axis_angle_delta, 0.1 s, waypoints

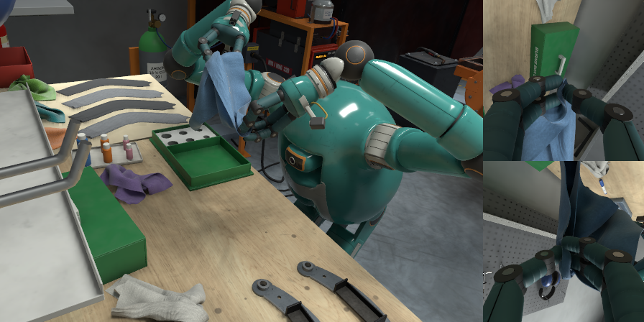R 486 -5 392, 77 50 -40, -63 72 -30, 0, tips 0 -6 143, 12 6 145, -12 7 145. L 525 171 317, 74 -36 -58, 66 18 73, 0, tips 0 6 143, 12 -9 146, -12 -9 145. Base. Camera 978 697 654, -56 -66 -51, -79 61 7

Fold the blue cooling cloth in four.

right position: -1.4 -0.2 -2.5; rotation: -0.79 0.38 0.49 17.3; thumb: 0.0 0.7 -0.3; index: 0.0 -0.6 -0.3; middle: 0.0 -0.6 -0.3
left position: -2.3 1.1 -0.5; rotation: 0.16 0.97 -0.16 12.0; gripper: 0.1; thumb: 0.0 -0.8 -0.4; index: 0.0 0.6 -0.3; middle: 0.0 0.6 -0.2
base: 0.0 0.0 0.0
